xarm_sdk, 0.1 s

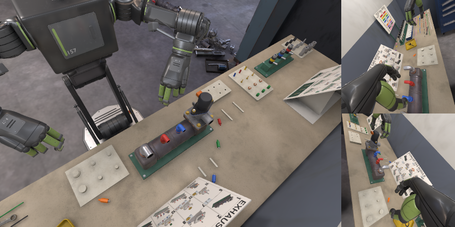R 428 -233 325, 0 0 -100, 76 65 0, 44, tips 15 17 124, 24 76 125, 6 76 125, -10 40 66, -21 39 59. L 473 144 328, 1 0 -100, -58 81 -1, 56, tips 15 -11 124, 24 -82 125, 6 -82 125, -10 -40 66, -21 -39 59. Base. Camera 772 -100 821, -40 35 -85, 58 81 6
right.set_servo_cartesian([427.7, -233.2, 325.1, 180.0, -0.1, 130.2])
right.set_gripper_position(390)
right.move_thumb(15.0, 17.3, 124.3)
right.move_index(23.9, 76.2, 125.5)
right.move_middle(6.2, 76.5, 125.1)
right.move_ring(-9.9, 40.2, 66.3)
right.move_little(-20.9, 39.1, 59.2)
left.set_servo_cartesian([472.5, 143.7, 328.4, -179.7, 0.3, -144.5])
left.set_gripper_position(500)
left.move_thumb(15.2, -11.0, 124.1)
left.move_index(23.6, -82.5, 125.4)
left.move_middle(6.3, -82.4, 125.0)
left.move_ring(-10.0, -40.2, 65.6)
left.move_little(-21.4, -38.6, 59.2)
base.move(0.0, 0.0, 0.0)

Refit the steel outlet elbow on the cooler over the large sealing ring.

right.set_servo_cartesian([427.6, -233.0, 325.1, 180.0, 0.0, 130.2])
right.set_gripper_position(392)
right.move_thumb(15.1, 17.1, 124.3)
right.move_index(23.9, 76.3, 125.4)
right.move_middle(6.1, 76.8, 125.1)
right.move_ring(-10.5, 40.0, 65.8)
right.move_little(-20.7, 39.1, 59.4)
left.set_servo_cartesian([458.5, 178.6, 336.4, -179.9, 0.1, -136.5])
left.set_gripper_position(497)
left.move_thumb(15.1, -11.3, 124.1)
left.move_index(23.5, -82.7, 125.3)
left.move_ring(-10.0, -40.2, 65.2)
left.move_little(-20.6, -38.7, 58.8)
base.move(0.0, 0.1, 0.0)
